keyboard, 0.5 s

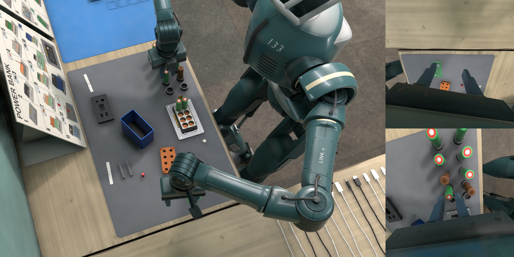R -8 1363 927, 0 100 1, 94 -1 35, 26. L 41 1295 472, 0 100 0, -99 0 -14, 62. Base. Camera 1432, 5 88 47, 100 -6 0

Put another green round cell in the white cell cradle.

R> x17
